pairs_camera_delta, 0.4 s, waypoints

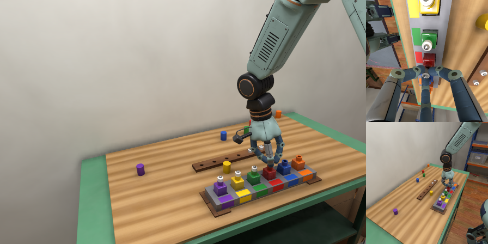R 268 120 718, 28 90 34, 18 -39 90, 11, tips 0 -13 146, 8 7 144, -16 5 147. Base. Camera 1376, -6 -91 -42

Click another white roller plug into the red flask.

position x=-1 y=+5 z=+3 grip=-11 thumb thumb_x=+0 thumb_y=+10 thumb_z=-5 index index_x=-12 index_y=-8 index_z=-7 middle middle_x=+17 middle_y=-6 middle_z=-9 | base forward=+0 left=+0 turn_left=+0.0
